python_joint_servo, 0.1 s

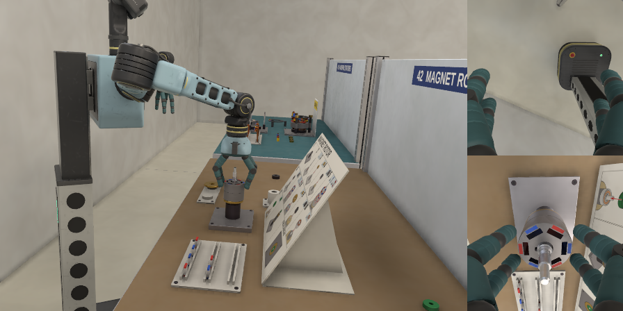R joints 58 114 -73 127 92 -73 45, 291 -453 973, 0 0 -100, 86 -51 0, 58, tips 19 -37 131, 19 37 131, -19 37 131, -19 -37 131. L joints 93 99 -79 136 -80 101 -52, 310 350 1076, 0 0 -100, 0 -100 0, 112, tips 19 66 131, 19 -66 131, -19 -66 131, -19 66 131. Torso joints 743. Base. Camera -195 -1451 1314, 42 88 -23, 91 -42 5
right.servo_j([1.018, 1.985, -1.278, 2.217, 1.608, -1.269, 0.792])
right.gripper.move(0.058)
right.move_thumb(0.019, -0.037, 0.131)
right.move_index(0.019, 0.037, 0.131)
right.move_middle(-0.019, 0.037, 0.131)
right.move_ring(-0.019, -0.037, 0.131)
left.servo_j([1.627, 1.721, -1.372, 2.368, -1.394, 1.755, -0.908])
left.gripper.move(0.112)
left.move_thumb(0.019, 0.066, 0.131)
left.move_index(0.019, -0.066, 0.131)
left.move_middle(-0.019, -0.066, 0.131)
left.move_ring(-0.019, 0.066, 0.131)
torso.move(0.743)
base.move(0.000, 0.000, 0.000)

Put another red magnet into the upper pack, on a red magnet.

right.servo_j([1.030, 1.996, -1.251, 2.223, 1.631, -1.299, 0.787])
right.move_index(0.019, 0.038, 0.131)
